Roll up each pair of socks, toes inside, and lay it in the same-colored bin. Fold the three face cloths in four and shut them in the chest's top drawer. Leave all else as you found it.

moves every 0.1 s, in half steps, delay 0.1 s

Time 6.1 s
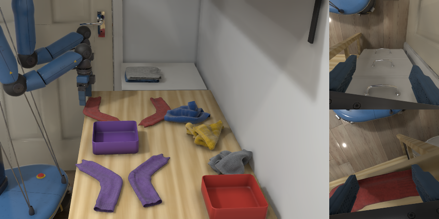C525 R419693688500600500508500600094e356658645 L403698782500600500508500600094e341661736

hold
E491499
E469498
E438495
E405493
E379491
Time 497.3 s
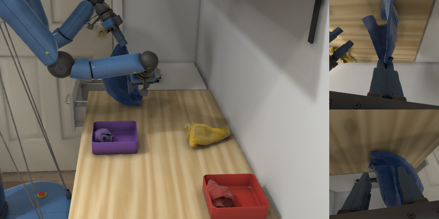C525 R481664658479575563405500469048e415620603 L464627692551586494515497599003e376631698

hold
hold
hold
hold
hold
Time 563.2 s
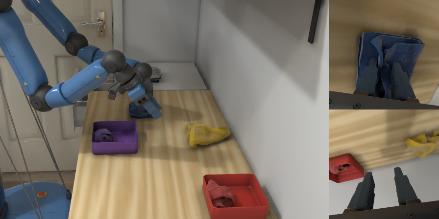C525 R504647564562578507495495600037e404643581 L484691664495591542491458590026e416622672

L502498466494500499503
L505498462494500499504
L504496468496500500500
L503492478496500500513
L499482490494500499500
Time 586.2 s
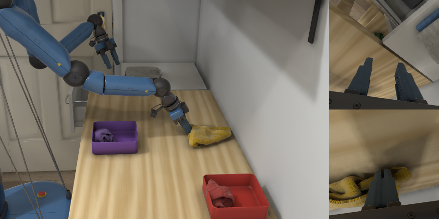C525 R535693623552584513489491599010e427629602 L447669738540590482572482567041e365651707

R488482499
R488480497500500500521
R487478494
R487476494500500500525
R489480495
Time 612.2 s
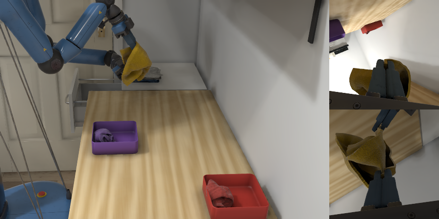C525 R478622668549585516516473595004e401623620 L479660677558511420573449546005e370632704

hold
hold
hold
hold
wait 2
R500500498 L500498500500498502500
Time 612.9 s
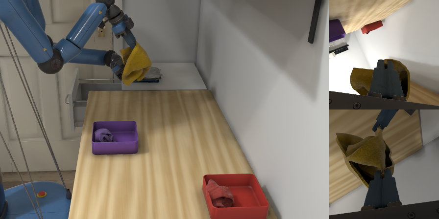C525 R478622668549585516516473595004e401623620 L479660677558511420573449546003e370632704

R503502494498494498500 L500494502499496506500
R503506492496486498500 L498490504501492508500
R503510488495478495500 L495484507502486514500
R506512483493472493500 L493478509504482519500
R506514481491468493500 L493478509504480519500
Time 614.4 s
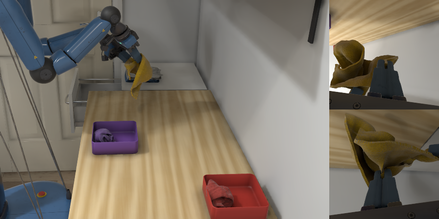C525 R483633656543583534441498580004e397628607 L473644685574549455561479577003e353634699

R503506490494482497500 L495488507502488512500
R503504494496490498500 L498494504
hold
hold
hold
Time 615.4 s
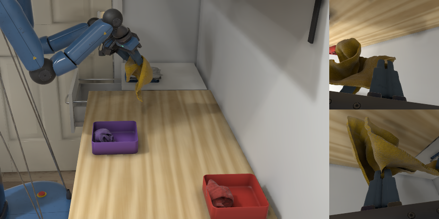C525 R483634654541584536434501575004e397628606 L473643686574554459558482580003e354634699

hold
hold
hold
R500498500500498500509 L500498500500498502500
R500498500502494500500 L500498502500496504500
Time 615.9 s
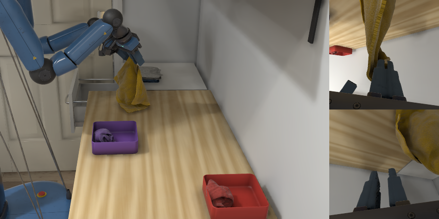C525 R483634654541584536434501575027e398628606 L473643686573554459558482580003e354634699

R500500496502488500503 L498498502499494506500
R504502484502478498500 L496492503501490510500
R508504471502470498504 L495482505502486514500
R511506459502468498500 L493474507502484514500
R514508453502466498503 L491472507502484516500
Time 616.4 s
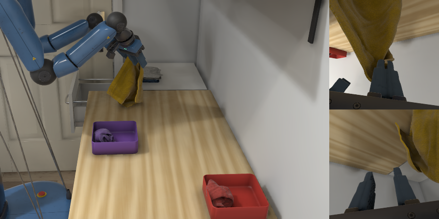C525 R484634650534583545421500561034e399628603 L472640687572561466552486584003e356634699

R514510455502466498500 L489468507502484516500
R511510461502468498503 L489466509502484516500
R505512474504468499500 L489470509502484516500
R501512490506468497500 L491474507500486514500
R496518498508470499500 L491478507501488512500
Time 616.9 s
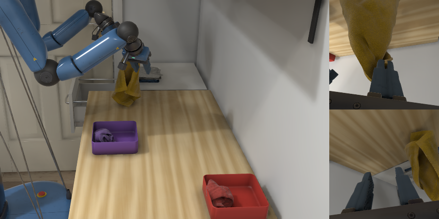C525 R487638640518580558405500530040e405626597 L469631689565573479539492592003e365633700

R496522501512470499500 L491478507502490512500
R495528505512470499500 L491478505503490510500
R493534505512470499504 L491480505501490510500
R491538505514470500500 L491482507501488512500
R491542505514470500505 L491482507501488512500
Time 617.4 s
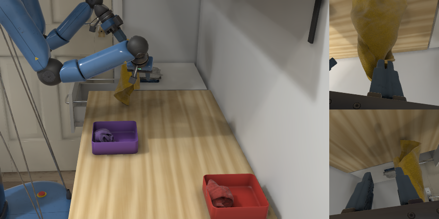C525 R486645641501573568400498503040e408624595 L467626691559579485532494595003e371632699

R493548507512470499500 L491482505501490510500
R491550507510470499500 L491482505501490510500
R491540507510476499500 L491486505501492508500
R493528505508484499500 L494490503501494506500
R496514501502492498500
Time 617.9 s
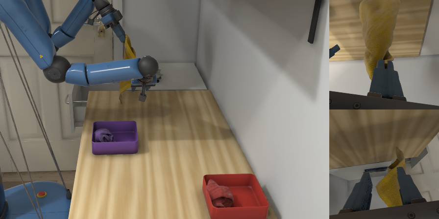C525 R483657643483565574403500477045e413622595 L464622692553584491524495597003e378631699

hold
R498500502500500500500
hold
R500500500
hold
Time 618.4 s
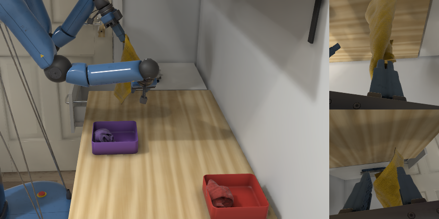C525 R483659643481564574403501475045e414621595 L464621692552585492523495597003e379630699

hold
hold
hold
hold
hold
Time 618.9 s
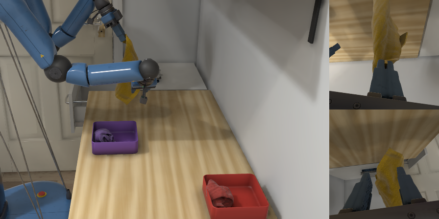C525 R483659643481564574403500475045e414621595 L464621692552585492523495597003e379630699

hold
hold
hold
hold
hold
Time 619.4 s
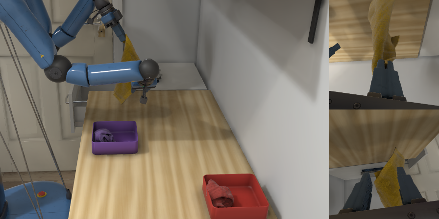C525 R483659643481564574403500475045e414621595 L464621692552585492523495597003e379630699

hold
hold
L500500500504504500500
L500498500508510499500
L500498500512516498500
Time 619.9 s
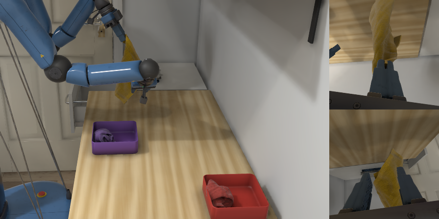C525 R483659643481564574403500475045e414621595 L464621692552585492527492596003e380630698

L498498500514522498500
L498498500516524498500
L498498500516524498500
L498498498516524498500
L498496498516524498500
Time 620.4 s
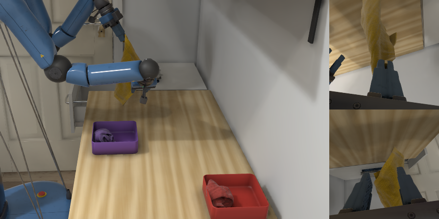C525 R483659643481564574403500475045e414621595 L464621692552585493545479587003e380630698

L500496500516526498500
L500498500516526498500
L498498500516524498500
L498498498518524498500
L498498498518524498500
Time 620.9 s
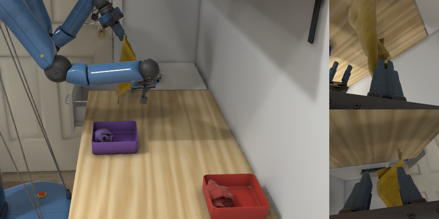C525 R483659643481564574403500475045e414621595 L464620692552585495565464567003e380630698

L498498500516524498500
L498498500516524498500
L500498500516524498500
L500498498516526498500
L498498498516526498500
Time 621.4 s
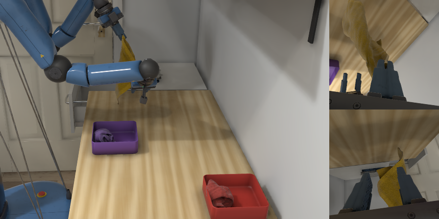C525 R483659643481564574403500475045e414621595 L464620692553585496577454544003e380630697

L498496500516524498500
L498496500516524498500
L500498498516524498500
L500498500516524498500
L498498500516524498500
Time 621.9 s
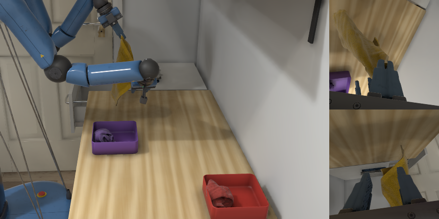C525 R483659643481564574403500475045e414621595 L463620691553585497584448517003e380630697

L498498500516524498500
L498498498516524498500
L498496498516524498500
L500496498516524498500
L500498498516524500500
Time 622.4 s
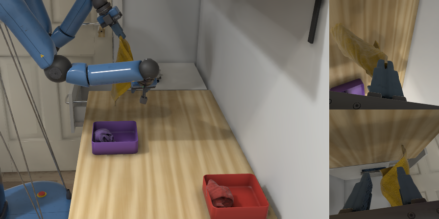C525 R483659643481564574403500475045e414621595 L463619691554584498583446489003e379630697

L498498500512520499500
L498498500508514499500
L500498500506508499500
hold
L500500500
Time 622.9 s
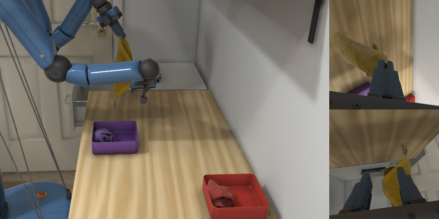C525 R483659643481564574403500475045e414621595 L463619691554584498581447476003e380630697

hold
hold
hold
hold
hold
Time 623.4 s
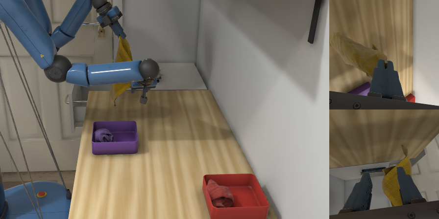C525 R483659643481564574403500475045e414621595 L463619691554584498581447476003e379630697

hold
hold
hold
hold
hold
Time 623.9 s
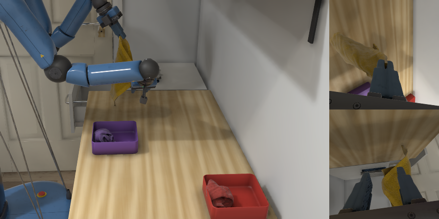C525 R483659643481564574403500475045e414621595 L463619691554584498581447476003e379630697

hold
hold
L500496500502506498500
L502494500506512499500
L506494501510518497500
L508492501514522498500
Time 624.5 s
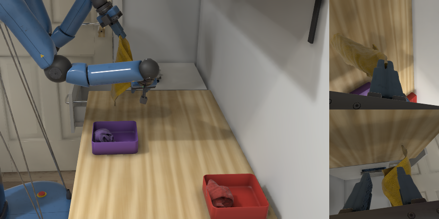C525 R483659643481564574403500475045e414621595 L464618691555584498579447470003e380630697

L508490501514524498500
L508490501515526496500
L508490501515526496500
L508488501515524496500
L508490501515524496500
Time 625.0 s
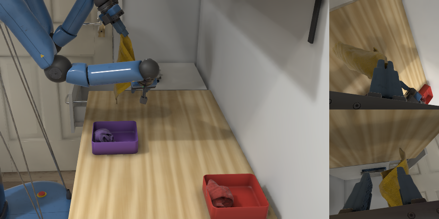C525 R483659643481564574403500475045e414621595 L466616691557582496569450447003e382630697

L508490501515524496500
L508490501515524496500
L508490501514526498500
L508490501516526498500
L508490499515524496500
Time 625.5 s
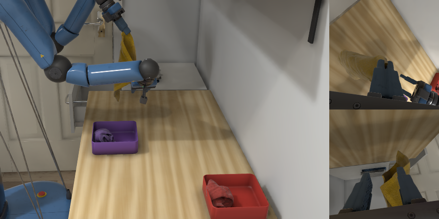C525 R483659643481564574403500475045e414621595 L468613692558581494552457426003e385629698

L506490499515524496500
L506490501515524496500
L506492501512520498500
L504494500508514499500
hold
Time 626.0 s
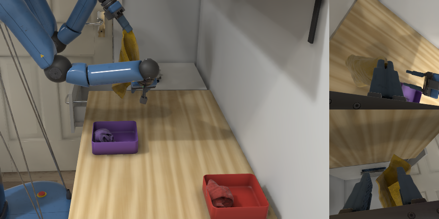C525 R483659643481564574403500475045e414621595 L470611692560580492533467412003e387628698

hold
hold
hold
hold
L500500500
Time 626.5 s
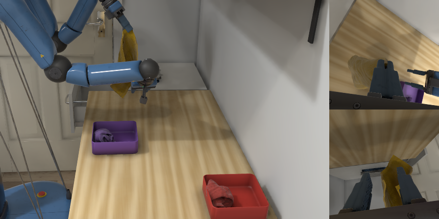C525 R483659643481564574403500475045e414621595 L470611692559580492531468410003e388628698

hold
hold
hold
hold
hold
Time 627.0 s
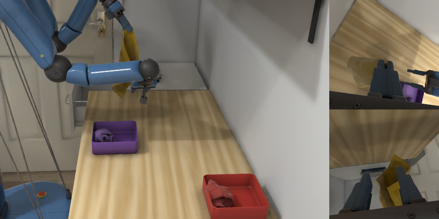C525 R483659643481564574403500475045e414621595 L471611692559580492531468410003e388628698

hold
hold
hold
hold
hold
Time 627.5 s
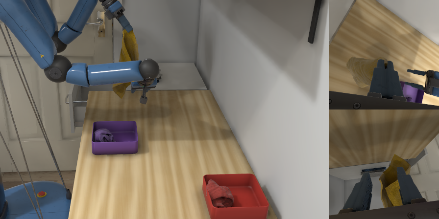C525 R483659643481564574403500475045e414621595 L470611692559580492531468410003e388628698

hold
hold
hold
hold
hold
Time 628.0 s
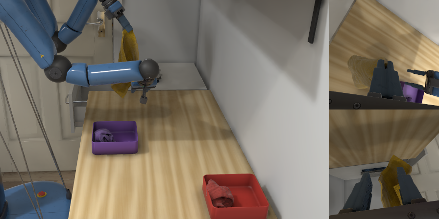C525 R483659643481564574403500475045e414621595 L470611692559580492531468410003e388628698

hold
hold
hold
hold
hold
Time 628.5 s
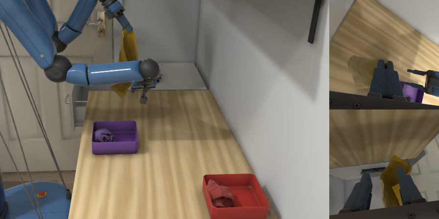C525 R483659643481564574403500475045e414621595 L470611692559580492531468410003e388628698

hold
hold
hold
hold
hold
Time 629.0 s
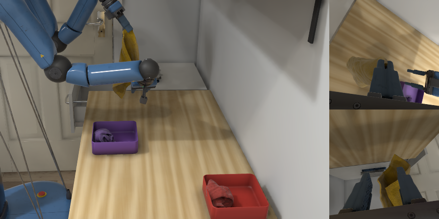C525 R483659643481564574403500475045e414621595 L470611692559580492531468410003e388628698

hold
hold
hold
hold
hold
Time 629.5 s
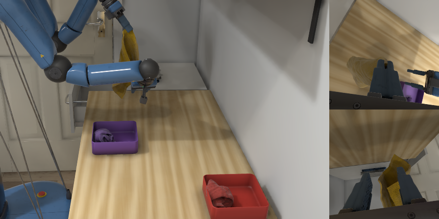C525 R483659643481564574403500475045e414621595 L470611692559580492531468410003e388628698

hold
hold
hold
hold
hold
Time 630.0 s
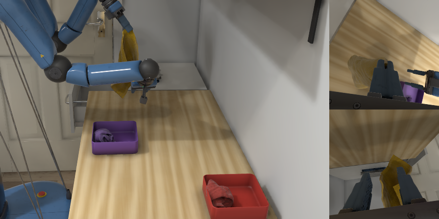C525 R483659643481564574403500475045e414621595 L470611692559580492531468410003e388628698

hold
L502498500502500496500
L504498500503500492500
L506500501506496487500
L510500501506494483500
